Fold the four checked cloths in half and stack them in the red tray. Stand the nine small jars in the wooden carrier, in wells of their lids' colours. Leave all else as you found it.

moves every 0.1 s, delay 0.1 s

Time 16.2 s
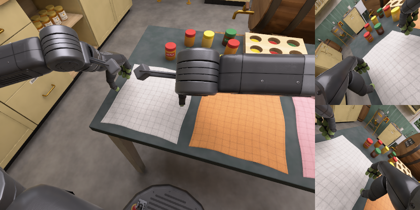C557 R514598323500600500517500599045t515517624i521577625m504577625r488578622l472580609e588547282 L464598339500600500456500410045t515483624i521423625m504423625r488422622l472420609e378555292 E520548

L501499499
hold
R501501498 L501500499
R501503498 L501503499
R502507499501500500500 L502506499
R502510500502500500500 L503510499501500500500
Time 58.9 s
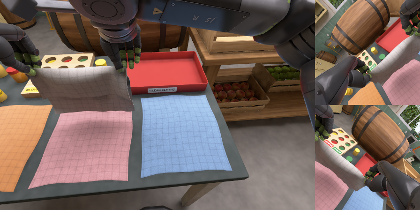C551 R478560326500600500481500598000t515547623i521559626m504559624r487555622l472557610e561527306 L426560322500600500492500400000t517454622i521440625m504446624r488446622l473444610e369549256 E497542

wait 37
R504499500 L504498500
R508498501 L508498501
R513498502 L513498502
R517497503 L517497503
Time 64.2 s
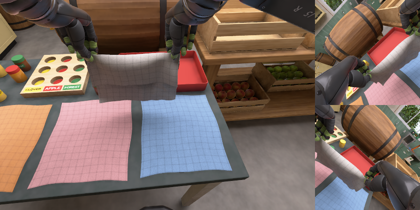C551 R512556335500600500479500598000t515547623i521559626m504559624r487555622l472557610e592532299 L460556332500600500493500400000t517454622i521440625m504446624r488446622l473444610e391542285 E497542

R528497519 L528497518
R524497522 L524497521
R520497525 L520498525
R516498527 L516498527
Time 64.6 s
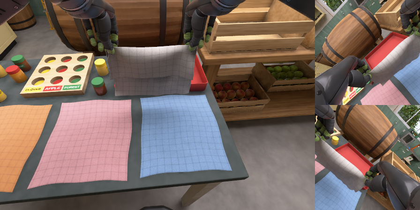C551 R523555343500600500479500598000t515547623i521559626m504559624r487555622l472557610e599534295 L472555339500600500493500400000t517454622i521440625m504446624r488446622l473444610e402540292 E497542

R512499526 L512499526
R508499524501499500500 L508499524
R505499520 L504499521e510497504
R503499517 L503499517
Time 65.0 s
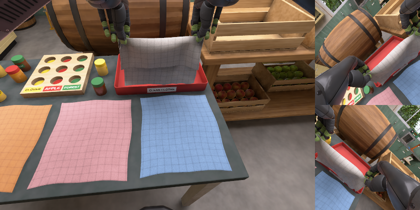C551 R529555353500600500479500598000t515547623i521559626m504559624r487555622l472557610e599536295 L477555350500600500493500400000t517454622i521440625m504446624r488446622l473444610e410540296 E497542

R502499512 L502498512
R501499509 L501499508
L500499504
hold
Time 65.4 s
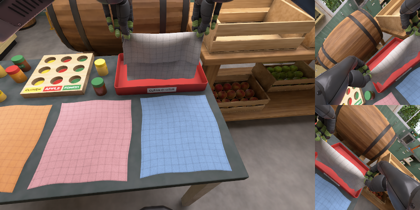C551 R530556360500600500479500598000t515547623i521559626m504559624r487555622l472557610e598536296 L479555356500600500493500400000t517454622i521440625m504446624r488446622l473444610e413539297 E497542

hold
hold
hold
hold
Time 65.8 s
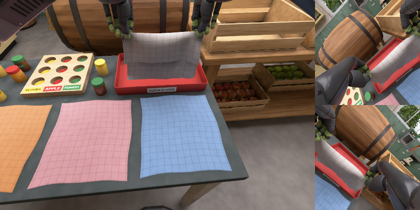C551 R530556360500600500479500598000t515547623i521559626m504559624r487555622l472557610e598536296 L479555356500600500493500400000t517454622i521440625m504446624r488446622l473444610e413539297 E497542

hold
L499500499
hold
L499499499
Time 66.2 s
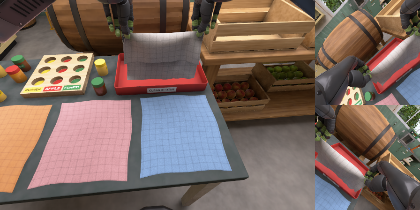C551 R530556360500600500479500598000t515547623i521559626m504559624r487555622l472557610e598536296 L479556356500600500493500400000t517454622i521440625m504446624r488446622l473444610e413539297 E497542

hold
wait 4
R499503500 L499503499
R499507500 L500508500
R499513501 L500514501
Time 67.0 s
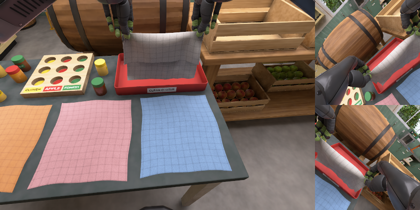C551 R530557360500600500479500598000t515547623i521559626m504559624r487555622l472557610e598537296 L478557356500600500493500400000t517454622i521440625m504446624r488446622l473444610e412540297 E497542

R500516502 L500517501
R500519503 L500519503
R499519506500501499500 L500518506
R499516510 L499516510
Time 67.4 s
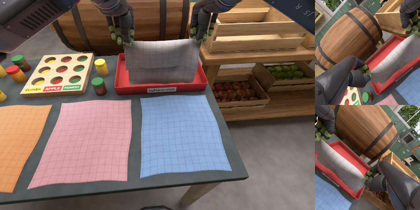C551 R530563361500600500479500598000t515547623i521559626m504559624r487555622l472557610e599540296 L479563357500600500493500400000t517454622i521440625m504446624r488446622l473444610e412543297 E497542

R498514512500500500500 L499514513
R498513513 L498513514
R499512514 L499513514500500499500
R499513514 L498512514
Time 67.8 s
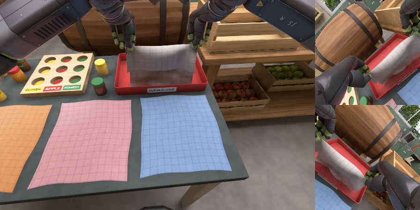C551 R530569366500600500479500598000t515547623i521559626m504559624r487555622l472557610e597543298 L478569362500600500493500400000t517454622i521440625m504446624r488446622l473444610e413547298 E497542

R498513514 L498512514
R498513514 L499513513
R499513514 L499514513
R499514513 L499514513e506504502
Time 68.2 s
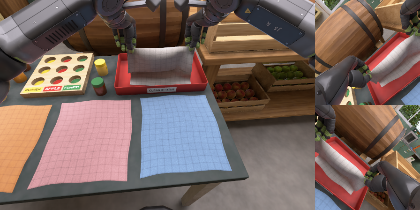C551 R529575372500600500479500598000t515547623i521559626m504559624r487555622l472557610e594545300 L478575368501600500493500400000t517454622i521440625m504446624r488446622l473444610e415550299 E497542

R498514513 L498514513
R498514513 L498513513
R499514513 L498514513
R499513513 L499513513
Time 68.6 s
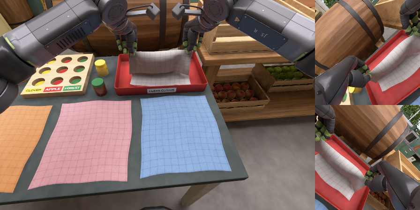C551 R529582379500600500479500598000t515547623i521559626m504559624r487555622l472557610e590549302 L477582375501600500493500400000t517454622i521440625m504446624r488446622l473444610e417553300 E497542

R499513513 L499514513
R499514513 L498513513
R498513513 L499513513
R498513513 L498513513
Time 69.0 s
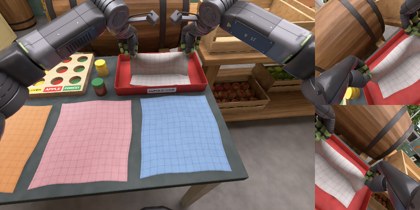C551 R528588385500600500479500598000t515547623i521559626m504559624r487555622l472557610e587552304 L477588381501600500493500400000t517454622i521440625m504446624r488446622l473444610e421556301 E497542

R498513513 L498514513
R499514514 L499514513
R499514514 L499514513
R499514513 L499513513
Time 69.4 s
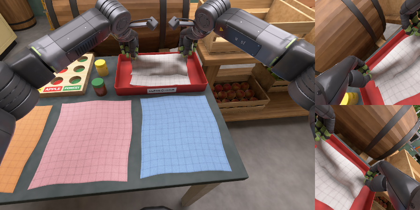C551 R528593390500600500479500598000t515547623i521559626m504559624r487555622l472557610e583554305 L477593386501600500493500400000t517454622i521440625m504446624r488446622l473444610e424558302 E497542

R498513513 L498513513
R498513513 L498513513
R498513513 L499513513
R499512511 L499511511
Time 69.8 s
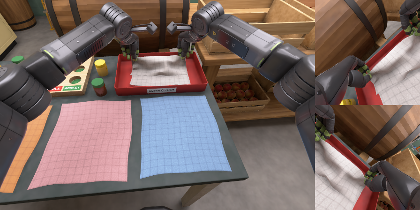C551 R527600397500600500479500598000t515547623i521559626m504559624r487555622l472557610e576557307 L476600393501600500493500400000t517454622i521440625m504446624r488446622l473444610e430560303 E497542

R499510509 L499509509
R500506506 L499507506
R500504504 L499505504
hold
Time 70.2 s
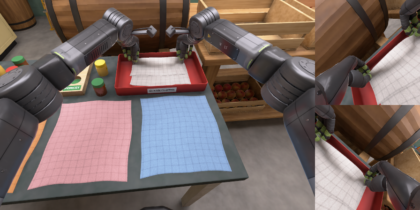C551 R527604401500600500479500598000t515547623i521559626m504558623r487555622l472557610e572558308 L476604397501600500493500400000t517454622i521440625m504446624r488446622l473444610e435561304 E497542

R500503502 L500501501
Rl500499500
Lt501482491i500511496m500504498
Lt502481491i500512496
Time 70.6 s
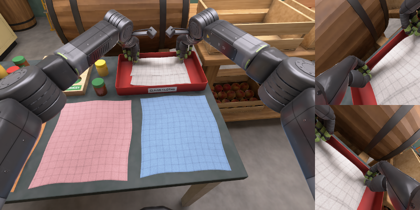C551 R527604402500600501479499598000t515547623i521559626m504558623r487555622l472557610e571558309 L476605398501600500493500400000t517454622i521440625m504446624r488446622l473444610e435561304 E497542

Lt502478489i499514495m501505498
Lt502475486i499515494m501506497
Lr500501500l500501500
Li499516494
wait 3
R501502499498500500500t504525486i499481492l500501500 L500499499t502476487i499515494m500505497r500499500l500499500
R501501498t502513493i499489495m500501499r500503500l500504500 L500498499t500488494i499509497m500500499r500496500l499496500
R501499498t500493500i499500498m500505501r500508500l499509500 L500496498499500501500t499507500i499500499m500492500r500492500l500494500
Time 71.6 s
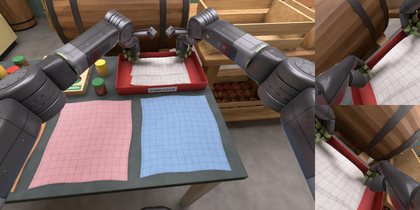C551 R527604402500600501479499598000t516547623i523559626m504558623r487555622l472557610e571558309 L476605397501600500493500400000t517454622i521440625m504446624r488445622l473443610e435561304 E497542

R501496498498500500500t499481502i498507500m500508502r500510500l499510500 L499493498t498518502i500495500r500493499l500492500
R501493498t500479502i499507500m500509503r500508500l501507500 L500491498t498519502i500494501m500490501r500492500l501493500
R500490497t500485502m500508503l501504500 L500490498m500489502r500494500l500493500
R500488497499500500500t500495500m500506501 L500488497t500505501m500491502
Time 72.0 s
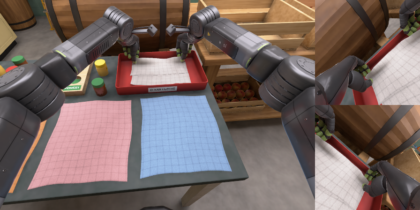C551 R527603401500600499479501598020t515529624i521565625m504564625r487565622l472567610e571558308 L476602397500600499493499400019t515470624i521435625m504438624r488437621l473435610e435560304 E497542

R500487496m500502500 L500487497m500493501
R499488493t500501500m500499499 L500487494t500499500m500498500
R500489490m500498500 L501488491m500502500
R500493487 L502492488m500504500e489496498
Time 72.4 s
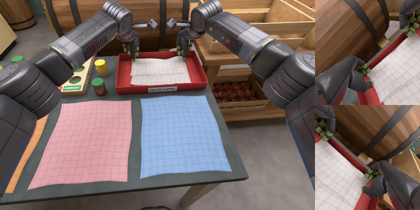C551 R527598399500600498479501598024t515527624i521566625m504567625r487566622l472568610e572555308 L476598395500600499493499400025t515473625i521434626m504431625r488434622l472432610e434558304 E497542

R501496486 L502496486
R500501485 L502501485
R500504486 L501503486
R500508488 L501508488500500500500
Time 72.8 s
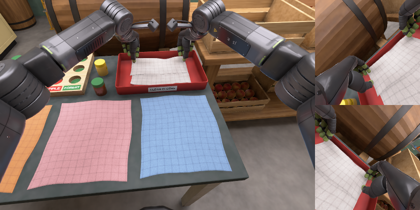C551 R527597394500600499479501598023t515528624i521566625m504566626r487566622l472568610e578555307 L477597390500600500493500400023t515472624i521434626m504434625r488434622l472432610e428557303 E497542

R500510492 L500510492
R500510495 L501511495
R500510497 L500509497
R500507498 L500507498
